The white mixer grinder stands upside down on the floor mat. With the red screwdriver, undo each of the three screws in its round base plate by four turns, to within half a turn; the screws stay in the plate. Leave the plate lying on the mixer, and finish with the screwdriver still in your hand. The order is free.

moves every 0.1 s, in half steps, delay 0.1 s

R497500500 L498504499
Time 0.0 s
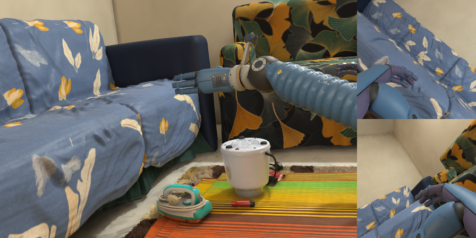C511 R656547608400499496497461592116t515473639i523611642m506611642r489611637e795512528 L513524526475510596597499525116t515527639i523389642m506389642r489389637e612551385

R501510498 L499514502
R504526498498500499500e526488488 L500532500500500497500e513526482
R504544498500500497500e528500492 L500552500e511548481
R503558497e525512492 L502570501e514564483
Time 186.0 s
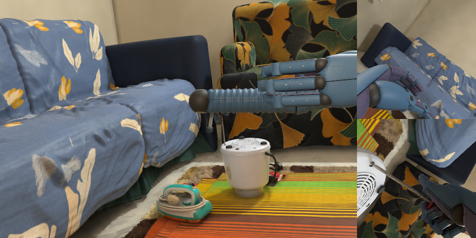C511 R552574628589533530466507594000t560616588i522536558m506535552r488534547e627556558 L536515389454508588589506546050t515491644i523426642m506426642r489425637e678522289

R496520507500494497500
R495520512500476497500
R493520520500454497500
R489518528501434496500 L497502503
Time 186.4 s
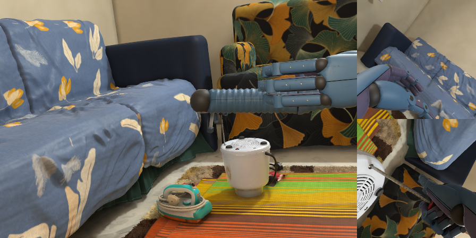C511 R552575630586535537459506591000t560616588i522536558m505535552r488534546e630558558 L536515389454508588589506546050t515491644i523426642m506426642r489425637e678522289

R484518531502420494500
R481518528505414494500e659526576
R476518525505414494500e657506590
R472518521507414495500
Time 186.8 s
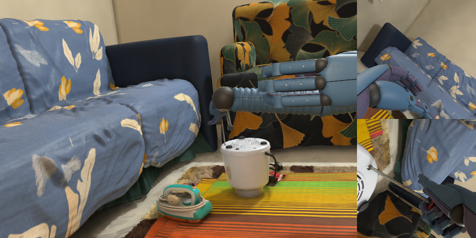C511 R547575637555536575418506557000t560616588i522536558m505535551r488534546e653565566 L536515389454508588589506546050t515491644i523426642m506426642r489425637e677523289

R469518515507412495500
R467518511505412497500
R466518505507412498500e625418628
R463518500506412500500e607392636
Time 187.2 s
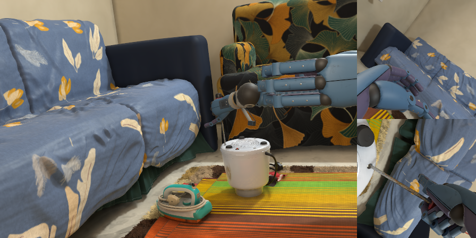C511 R537575641502535594400506499000t560616588i522536558m505535551r488534546e677560584 L536515389454508588589506546050t515491644i523426642m506426642r489425637e677523288

R467518495504416501500e586376634
R472518492504424501500e563372620
R477520490504430501500e542374605
R478520489503438503500
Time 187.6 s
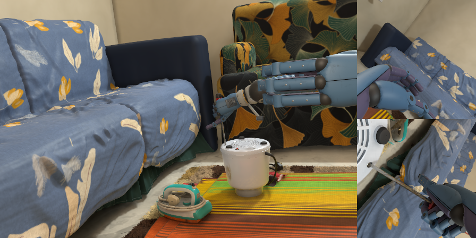C511 R528574640450534580417507445000t560616588i522536557m505535551r488534547e688538609 L536515389454508588589506546050t515491644i523426642m506426642r489425637e677523289

R484520489502446504500 L497504500
R485520487502452504500
R485520487502454501500e504408548
R483518483502442501500e497426534
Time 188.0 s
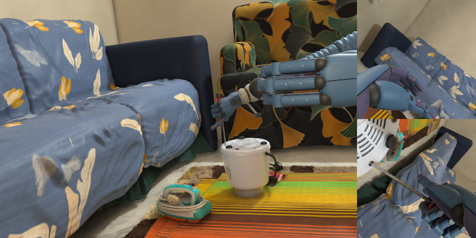C511 R523574636423533555443506418000t560616588i522536557m505535551r488534547e684514625 L536515389454508588589506546050t515491644i523426642m506426642r489425637e677523288

R484520476502426504500
R486518467500416503500
R490518468502414501500 L499504502
R495518472502422501500
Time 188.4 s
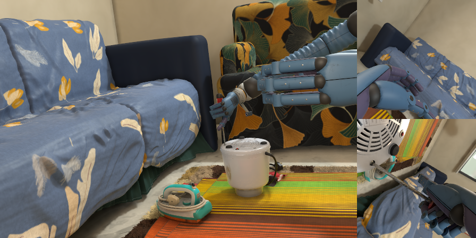C511 R519575629406533513488506401000t560616588i522536558m505535552r488534547e671506627 L536515389454508588589506546050t515491644i523426642m506426642r489425637e677523289

R498518480500436500500
R498508487499460502500
R495492496500482503500
R496486507500508503500
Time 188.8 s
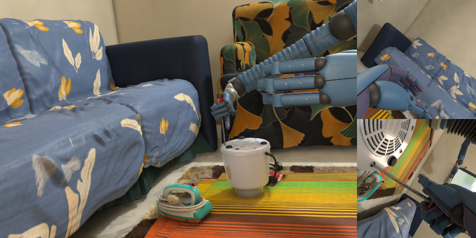C511 R519575621410534472532506405000t560616588i522536558m506535552r488534546e654506623 L536515389454508588589506546050t515491644i523426642m506426642r489425637e677523289

R496490517500536503500e610446552
R501504527500560500500
R504508532500576500500
R508506533500580500500
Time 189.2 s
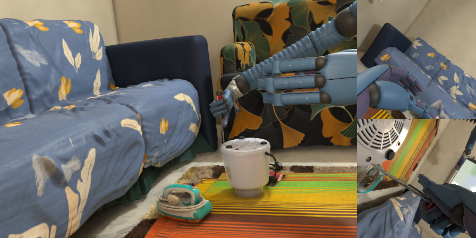C511 R518572625406533492511507401000t560616588i522536558m506535552r489534547e664504627 L536515389454508588589506546050t515491644i523426642m506426642r489425637e678522289

R512506529500572500500
R515504523499564502500
R514506520500558500500 L498506499
R513508519500556500500 L498506499
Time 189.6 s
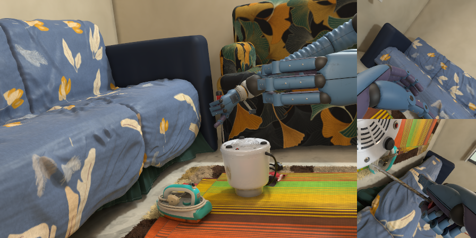C511 R521572633414532540460506409000t560616588i522536558m506535552r489534547e680507627 L536515389454508588589506546050t515491644i523426642m506426642r489425637e677523288

R514506517500556500500
R520510514500556500500e573590452
R520506514502556501500e557590446
R522510514500562500500e539592436
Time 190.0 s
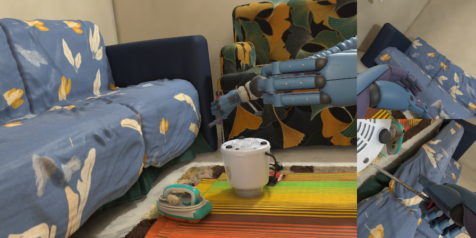C511 R525572638436533569428506431000t560616588i522536558m506535552r489534547e687523619 L536515389454508588589506546050t515491644i523426642m506426642r489425637e677522288

R528506513500578500500e511602417
R536508510501594498500e478608402
R543508502503606500500e444600394 L499506502
R545508494503610500500
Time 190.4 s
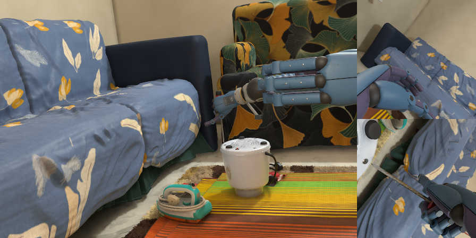C511 R533572642479533592403507476000t560616588i522536558m506535552r489534547e684546601 L536515389454508588589506546050t515491644i523426642m506426642r489425637e678522288

R541502483503612500500
R535506475501612498500e372532406
R527506465501610498500e360506420
R520506464501606498500e364488428 L497504503
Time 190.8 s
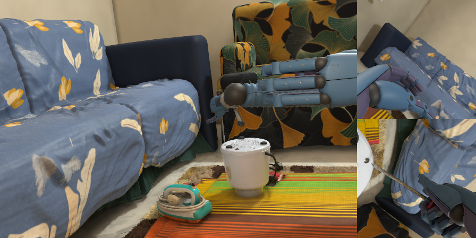C511 R547572639550533580414507551000t560616588i522536558m506535552r489534547e658560578 L536515389454508588589506546050t515491644i523426642m506426642r489425637e677522289

R510506467500590500500e382488423
R502506473500566500500e417488437 L499504502
R499508483500536497500e467494471
hold
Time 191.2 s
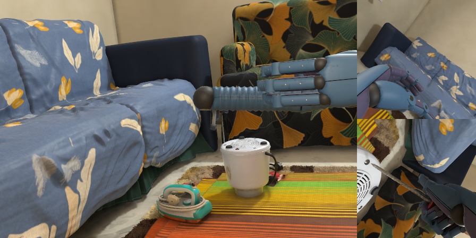C511 R552572629587533535460507592000t560616588i522536558m506535552r489534547e630557561 L536515389454508588589506546050t515491644i523426642m506426642r489425637e677523289

R496508502
hold
hold
R495508503 L499504502
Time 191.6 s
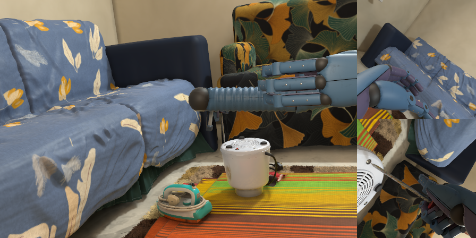C511 R552572628590532531466507594000t560616588i522536558m506535552r489534547e627556559 L536515389454508588589506546050t515491644i523426642m506426642r489425637e678523289

R496514505
R496520505499500502500
R496520505
R496516505
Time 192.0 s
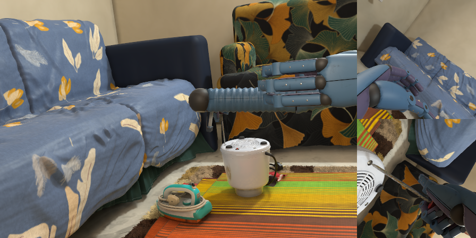C511 R552573628590533530466507594000t560616588i522536558m506535552r489534547e627556559 L536515389454508588589506546050t515491644i523426642m506426642r489425637e678522289

R496516505
R496520505500498500500
R494520510501482498500 L497504503
R494520519501460496500
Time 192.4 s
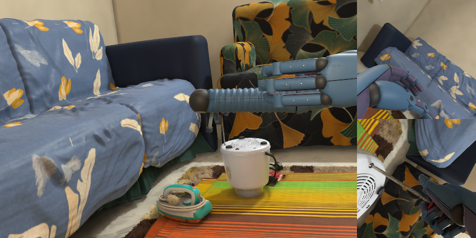C511 R552574628589534531465507593000t560616588i522536558m505535552r488534547e627556558 L536515389454508588589506546050t515491644i523426642m506426642r489425637e678522289

R491518526501438496500
R487518531502422494500
R481518528504416495500
R474506528504414495500e654506587
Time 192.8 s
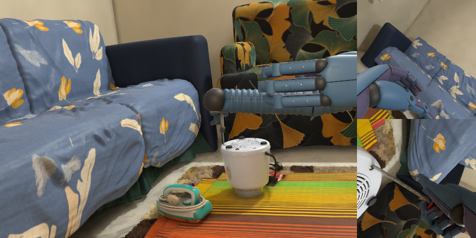C511 R549576635569535563431507572000t560616588i522536558m505535551r488534547e645563563 L536516389454508588589506546050t515491644i523426642m506426642r489425637e678523289

R472506523505412497500e653486602
R469508518504412498500e649466609
R467508511501412498500
R464510508501412498500
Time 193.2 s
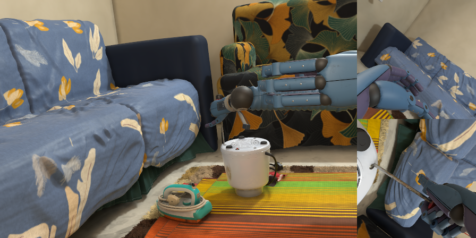C511 R541576641520534592402506519000t560616588i522536558m506535551r488534547e671562579 L536515389454508588589506546050t515491644i523426642m506426642r489425637e677523288

R463510503503410500500
R466510497502412501500
R471510494500422500500
R477510493500430500500
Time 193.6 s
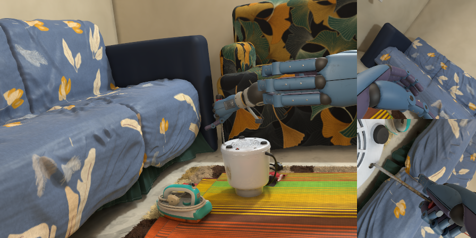C511 R530575640463532587409507459000t560616588i522536558m506535552r488534547e687547601 L536515389454508588589506546050t515491644i523426642m506426642r489425637e677523289

R480510493500436500500
R484510491500444500500
R487510491500450500500 L498504499
R488510492498454499500
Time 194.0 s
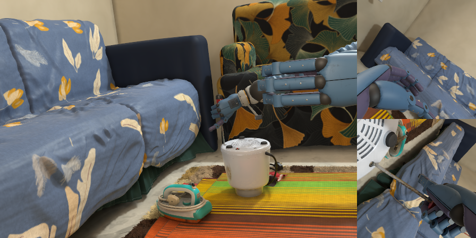C511 R523575637429532563436507424000t560616588i522536558m506535552r488534547e686523620 L536515389454508588589506546050t515491644i523426642m506426642r489425637e677523289

R488510492498450499500e499402547
R486510483498434499500e490424533
R487510475498418499500 L499504502
R489512472501412498500
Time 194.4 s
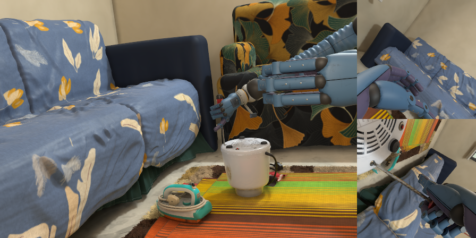C511 R520575632411532532469507405000t560616588i522537558m506535552r489533547e677508627 L536515389454508588589506546050t515491644i523426642m506426642r489425637e678523289

R494512474501416498500
R497510479500432497500
R498506487501450498500
R497492495501472498500
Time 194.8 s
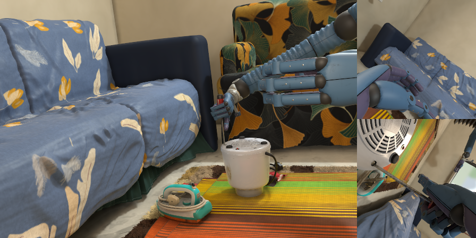C511 R519575623408532479524506403000t560616588i522537558m506535552r489533547e658507624 L536515389454508588589506546050t515491644i523426642m506426642r489425637e677523289

R496482502
R498484506
hold
hold
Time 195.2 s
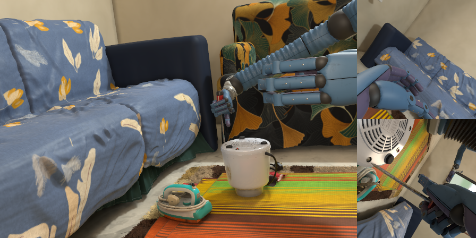C511 R519572621411532468536507407000t560616588i522537558m506535552r489533547e653505623 L536515389454508588589506546050t515491644i523426642m506426642r489425637e678523289

hold
R495506515500522500500
R496508526500548500500e623454553
R503508534500568500500e646454554
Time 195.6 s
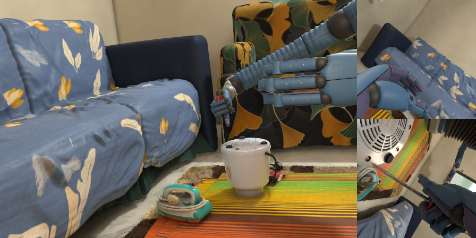C511 R519572622409533473531507405000t560616588i522537558m506535552r489533547e656505624 L536515389454508588589506546050t515491644i523426642m506426642r489425637e678523289

R505506534500580500500e649462544
R510504535500580500500 L497506500
R514502530500568500500
R515506523500560500500
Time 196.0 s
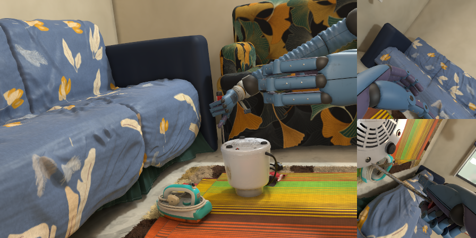C511 R519572631408533522479507402000t560616588i522537558m506535552r489533547e675504628 L536515389454508588589506546050t515491644i523426642m506426642r489425637e678523289

R512506520500556500500
R511506518500554500500
R515504516500552500500e581576464
R518506513500550500500e574588453
